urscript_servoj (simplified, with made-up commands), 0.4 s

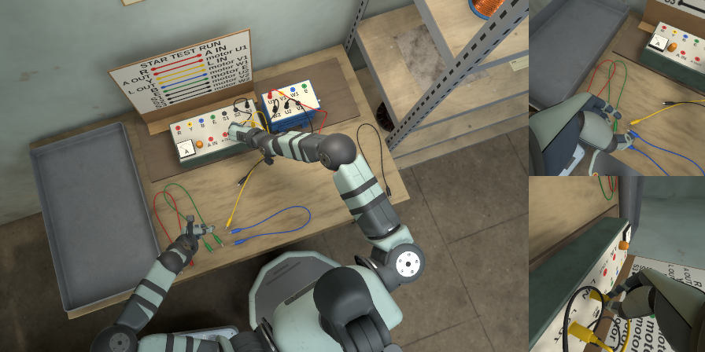R joints 109 4 17 81 -3 25 -83, 671 -107 950, 62 -34 -71, 49 87 1, 0, tips 12 33 105, 18 48 107, 5 38 54, -9 35 48. L joints 133 44 31 128 31 2 44, 427 151 1010, -7 -75 -65, -56 -51 65, 18, tips 12 -18 104, 13 -61 105, 6 -36 62, -8 -34 55. Torso joints 813. Base. Camera 206 81 2268, 20 -13 -97, -54 -84 0
right: servoj([1.9006, 0.0631, 0.3021, 1.4201, -0.0512, 0.4339, -1.4451])
right: rq_move(255)
right: set_thumb([0.012, 0.033, 0.105])
right: set_index([0.018, 0.048, 0.107])
right: set_middle([0.005, 0.038, 0.054])
right: set_ring([-0.009, 0.035, 0.048])
left: servoj([2.3260, 0.7736, 0.5377, 2.2305, 0.5355, 0.0311, 0.7636])
left: rq_move(199)
left: set_thumb([0.012, -0.018, 0.104])
left: set_index([0.013, -0.061, 0.105])
left: set_middle([0.006, -0.036, 0.062])
left: set_ring([-0.008, -0.034, 0.055])
set_torso([0.813])
set_base([0.000, 0.000, 0.0000])

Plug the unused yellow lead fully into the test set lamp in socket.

right: servoj([1.9093, 0.0580, 0.3043, 1.4199, -0.0340, 0.4102, -1.4355])
right: set_thumb([0.014, 0.047, 0.099])
right: set_index([0.016, 0.030, 0.099])
right: set_ring([-0.009, 0.036, 0.048])
left: servoj([2.3277, 0.7729, 0.5384, 2.2312, 0.5366, 0.0301, 0.7653])
left: set_ring([-0.008, -0.033, 0.055])
set_base([0.000, 0.000, 0.0003])
